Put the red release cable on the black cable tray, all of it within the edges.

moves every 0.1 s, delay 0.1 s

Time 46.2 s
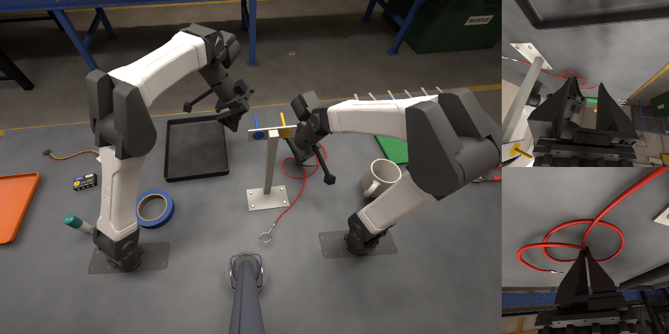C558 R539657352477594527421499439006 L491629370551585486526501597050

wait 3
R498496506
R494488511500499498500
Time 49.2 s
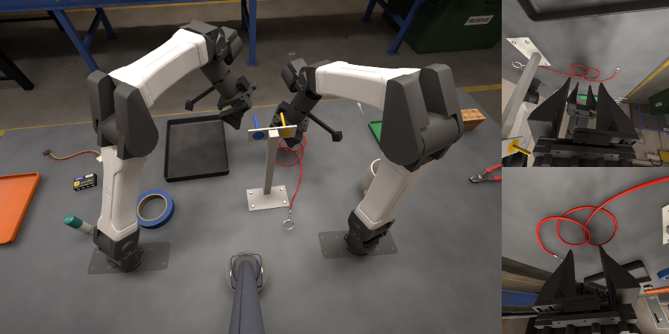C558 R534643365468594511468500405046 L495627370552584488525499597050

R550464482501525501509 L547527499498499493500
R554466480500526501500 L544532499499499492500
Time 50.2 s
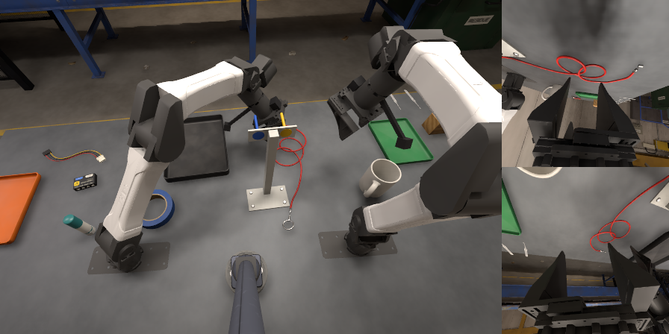C558 R569619351479594528420500440075 L520644369562577486523499597050

hold
L506504498499505498500
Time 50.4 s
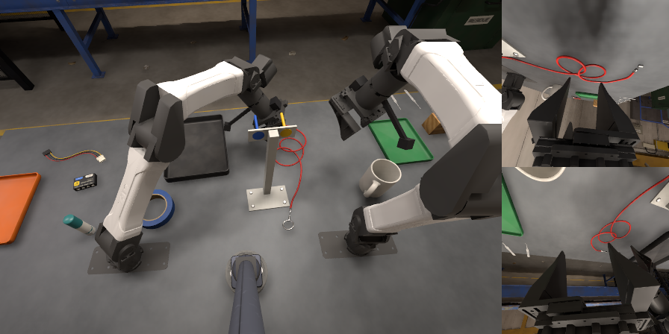C558 R569619351479594528420500440075 L520644369562577486523499597050

L509507497498510497500
L514511495498514495500
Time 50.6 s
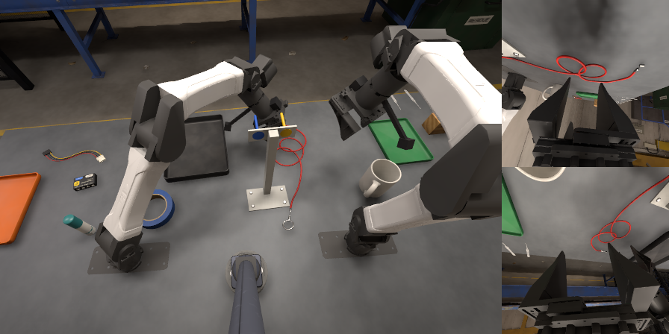C558 R569619351479594528420500440075 L521644369563576483527499596050

L517515493498515495500
L520520493499511496500
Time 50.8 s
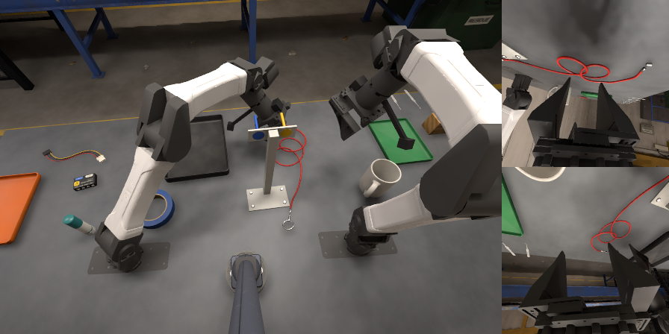C558 R569619351479594528420500440075 L524646368563574476536499593050

L523524492501507497500
L523526490501503498500
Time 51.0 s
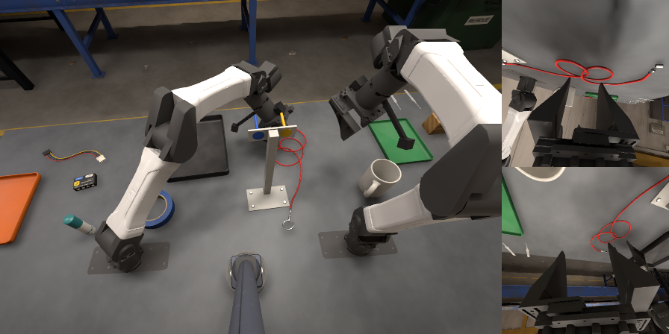C558 R569619351479594528420500440075 L527650367563573474540499592050

L521524492502502498500
L514518494
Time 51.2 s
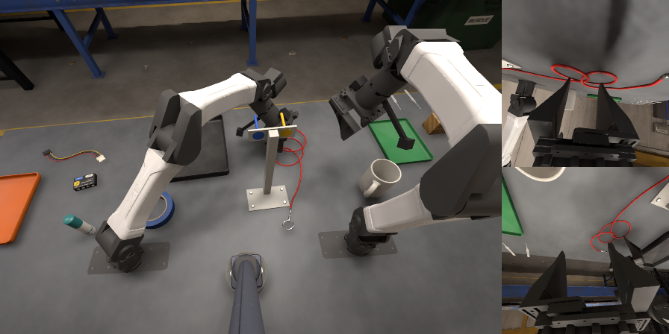C558 R569619351479594528420500440075 L531654366564572474541497591050

L506512497500500500500
hold
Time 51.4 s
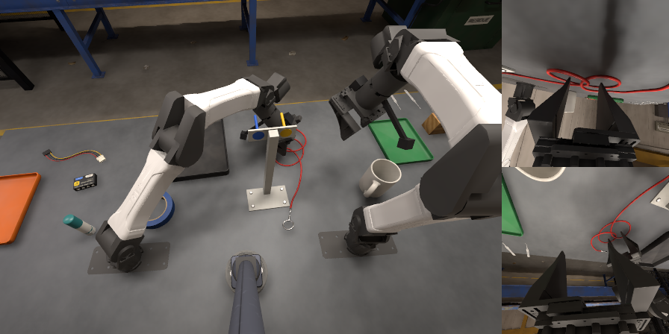C558 R569619351479594528420500440075 L532655366565572474541496591050

L502506497499500501460
L501506497499500501460
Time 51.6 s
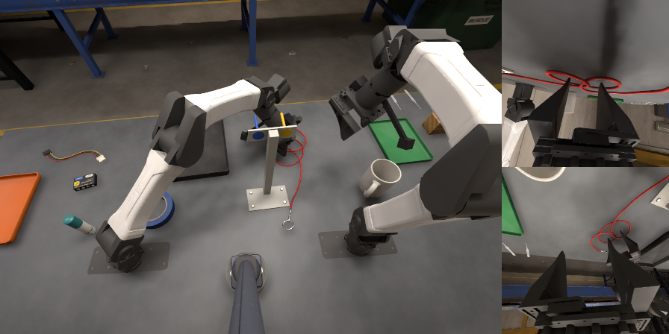C558 R569619351479594528420500440075 L533655365565572474541496591050

L500505499499500501460
L500504499500500501480
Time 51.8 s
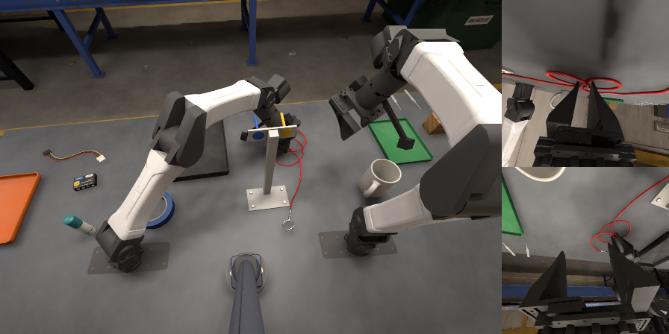C558 R569619351479594528420500440075 L533656365565572474541496591006

L501504498
hold
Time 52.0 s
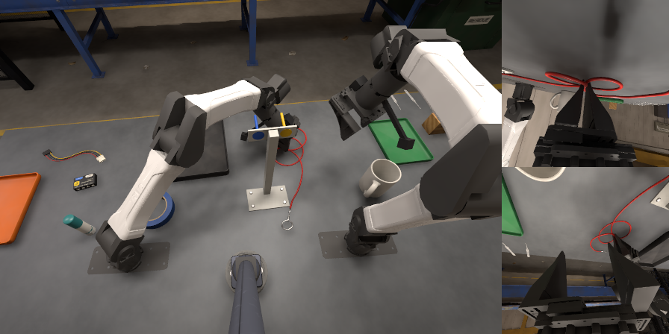C558 R569619351479594528420500440075 L533656365565572474541496591006

L499504499499500501500
hold
L500504497
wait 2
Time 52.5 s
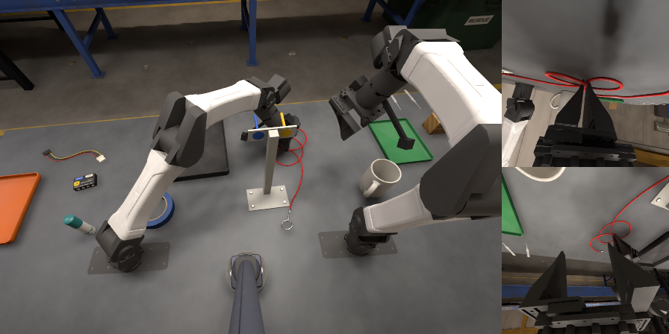C558 R569619351479594528420500440075 L533655365565572474541496591006

L494492501
L489479503
L486463504
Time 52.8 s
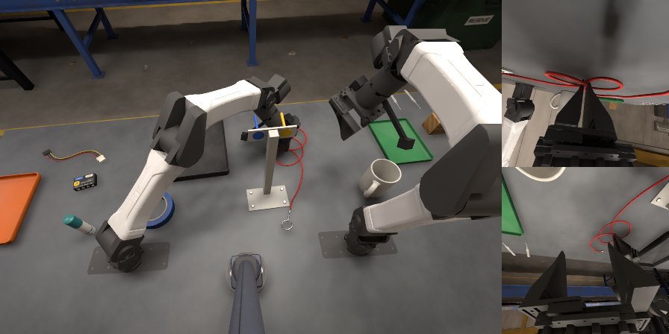C558 R569619351479594528420500440075 L532654366564572474541497591005

L484451507501500499500
L484439511507496496500
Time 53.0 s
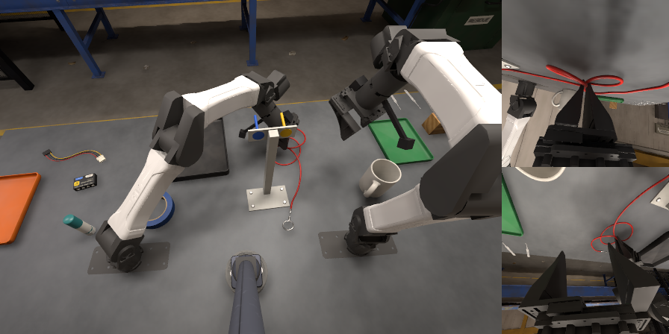C558 R569619351479594528420500440075 L529649366563573473541498591005

L483433512512493493500
L483428512516491492500
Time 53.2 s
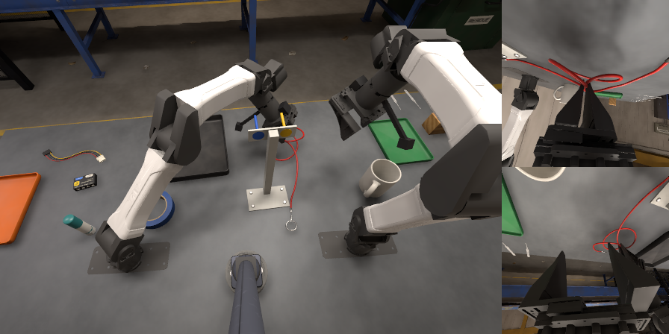C558 R569619351479594528420500440075 L527641368565572477539494592006

L482427513517490491500
L478430511518490492500
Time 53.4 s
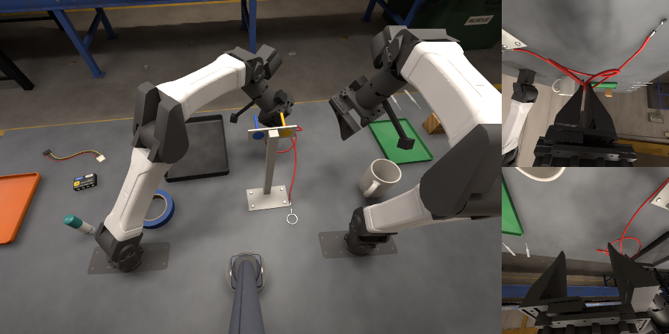C558 R569619351479594528420500440075 L524629370569571487533484593006

L470433511518490493500
L464436510518491494500
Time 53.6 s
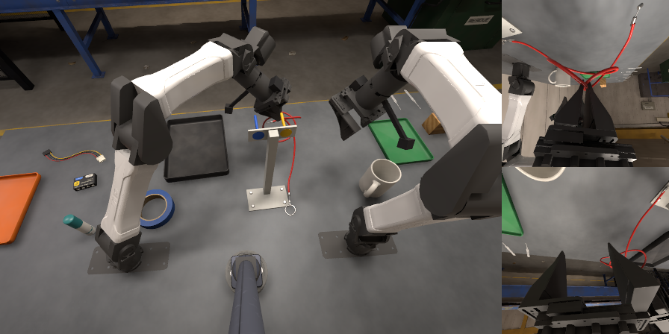C558 R569619351479594528420500440075 L520618371573568497527474593006

L460438511519491495500
L459439509519492496500
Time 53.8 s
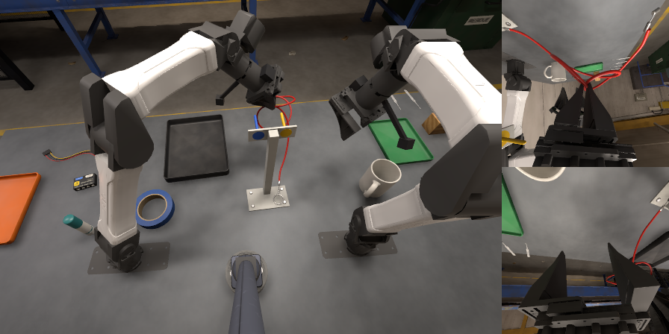C558 R569619351479594528420500440075 L514608373575566507522465591006

L457440507519493496500
L453443507519493496500
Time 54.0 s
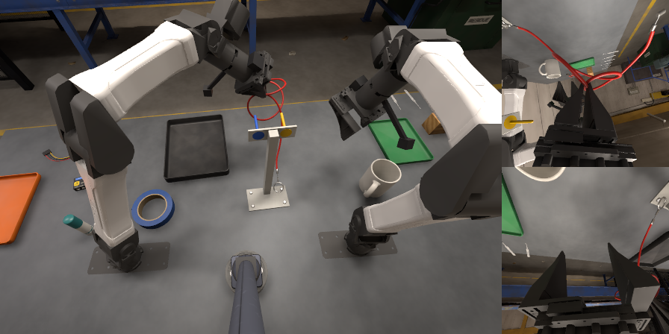C558 R569619351479594528420500440075 L509601374575564515518458589006

L448448508519493496500
L444455509515494497500
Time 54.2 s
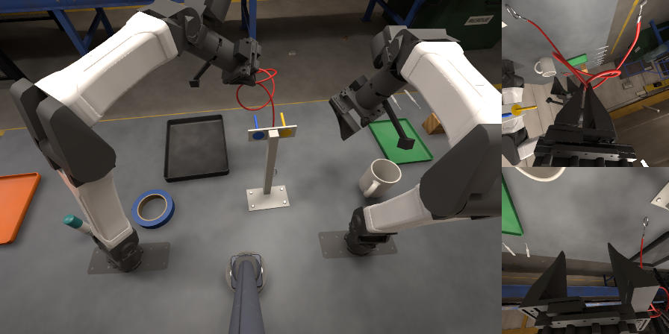C558 R569619351479594528420500440075 L499591375576560526513448584006

L441463510511496499500
L437473510506498499500
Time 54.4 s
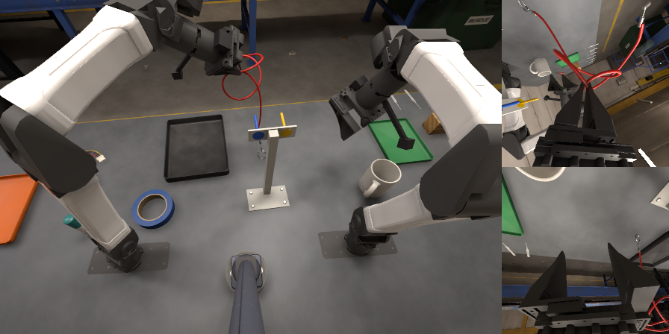C558 R569619351479594528420500440075 L492585376575557532510443581006

L434480509502499500500
L431483508
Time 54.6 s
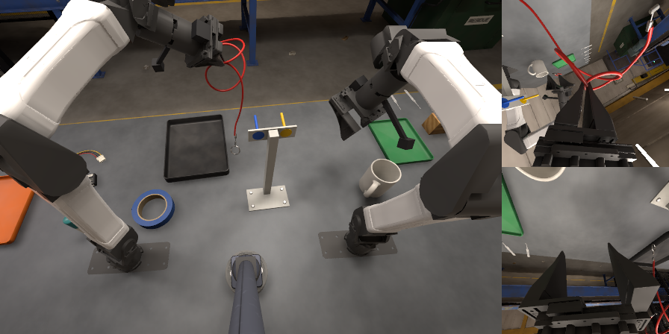C558 R569619351479594528420500440075 L479582379575557534508441580006

L432484508502500499500
L434487507502500499500
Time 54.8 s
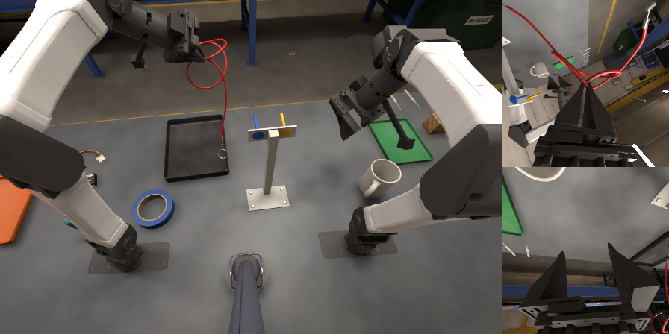C558 R569619351479594528420500440075 L467580380574558534508442581006

L439491507501500500500
L451494506
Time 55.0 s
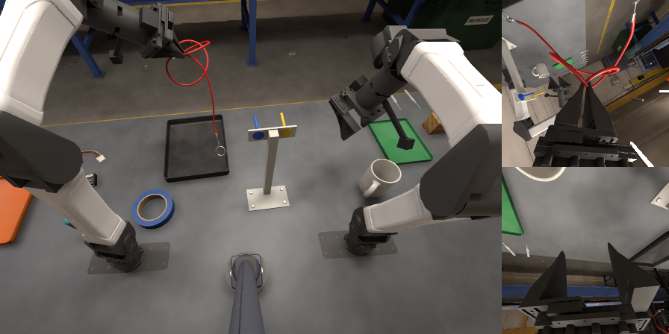C558 R569619351479594528420500440075 L456579381574558534508442581006

L465495505501500500500
L481496504
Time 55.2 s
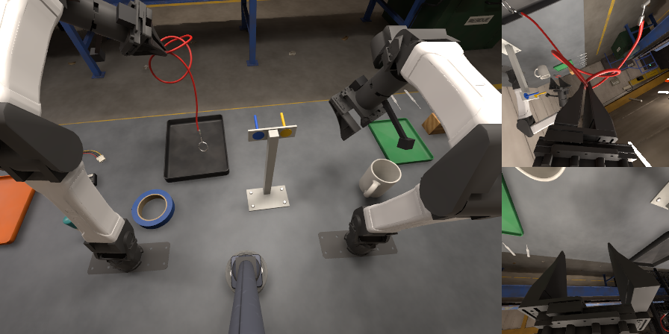C558 R569619351479594528420500440075 L447579382574559534508443582006

L492495503
L498495502
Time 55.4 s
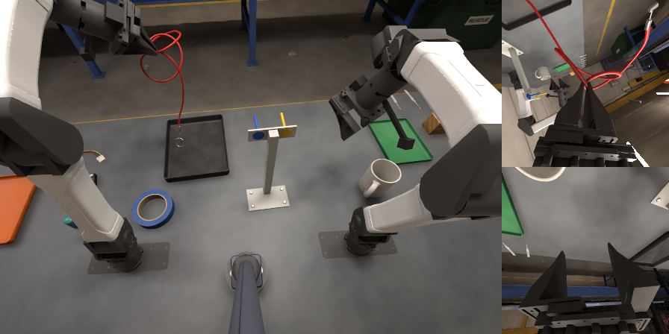C558 R569619351479594528420500440075 L444579382573559534508444582006

hold
hold
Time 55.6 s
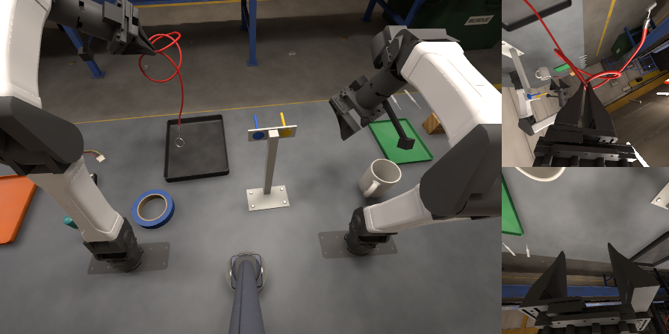C558 R569619351479594528420500440075 L444579382573559534508443582006

hold
hold
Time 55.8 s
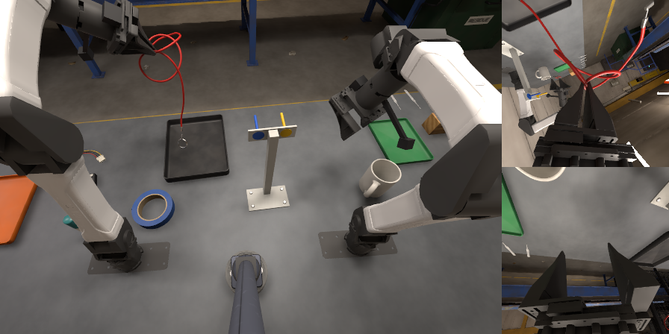C558 R569619351479594528420500440075 L444579382573559534508443582006

hold
hold
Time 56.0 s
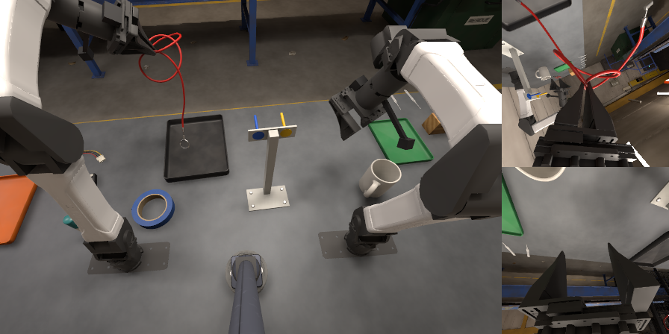C558 R569619351479594528420500440075 L444579382573559534508443582006

hold
hold
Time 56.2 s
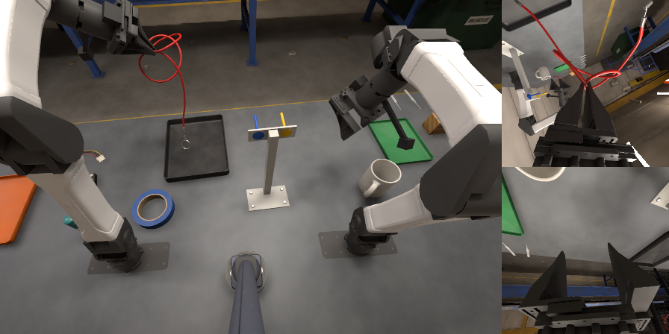C558 R569619351479594528420500440075 L444579382573559534508443582006

hold
hold
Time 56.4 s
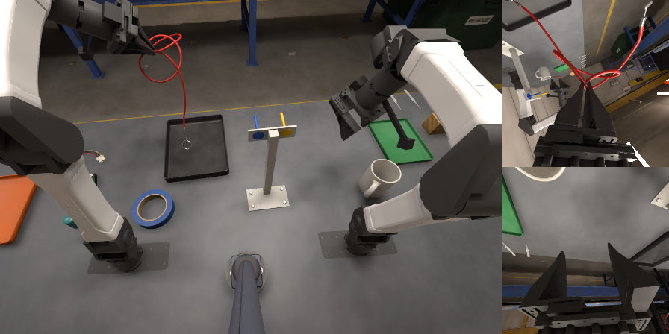C558 R569619351479594528420500440075 L444579382573559534508443582006

hold
hold
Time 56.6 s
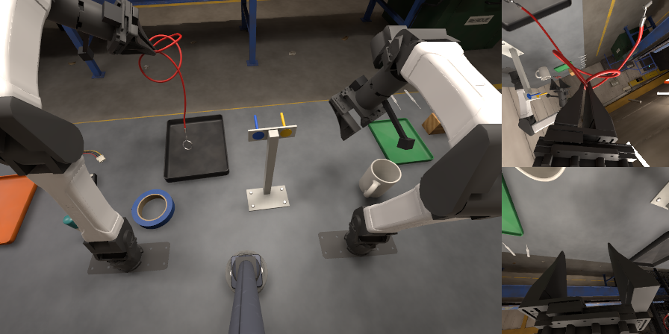C558 R569619351479594528420500440075 L444579382573559534508443582006

hold
hold
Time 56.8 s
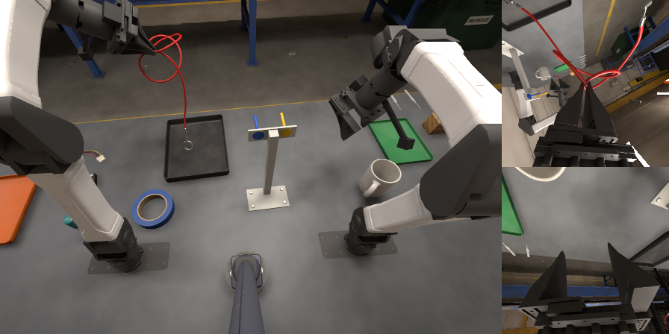C558 R569619351479594528420500440075 L444579382573559534508443582006

hold
hold
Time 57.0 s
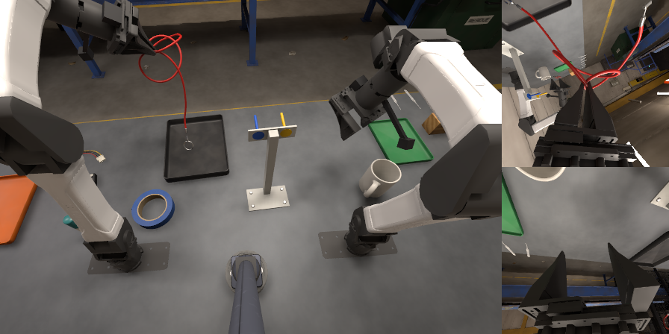C558 R569619351479594528420500440075 L444579382573559534508443582006

hold
hold
